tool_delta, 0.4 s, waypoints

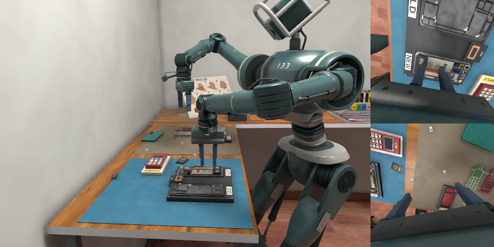R -12 230 1284, -1 100 -1, -31 0 95, 110. L 69 369 939, 0 100 0, -99 0 12, 32. Base. Camera 429, -1 23 97, 100 4 0

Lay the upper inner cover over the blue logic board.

R500500500 L550595505500500500521 B500500500
